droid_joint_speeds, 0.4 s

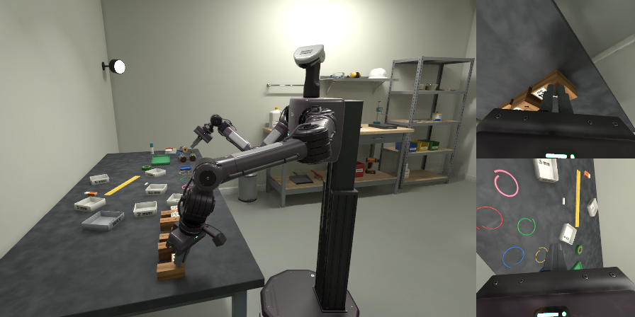R joints 39 -10 39 97 -47 -91 100, 651 -329 1049, 68 10 -73, 73 -3 68, 0. L joints 81 72 -94 62 -61 17 53, 542 544 901, 32 -20 -93, 51 86 -1, 9. Torso joints 745. Base. Camera 376 1181 1359, 0 -97 -25, -100 0 0

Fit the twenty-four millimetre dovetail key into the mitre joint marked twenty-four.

[0.00, 0.00, 0.00, 0.00, 0.00, 0.00, 0.00, 1.00, -0.05, -0.03, 0.00, -0.04, 0.05, 0.02, 0.00, 1.00, 0.000, 0.000, 0.000, 0.000]
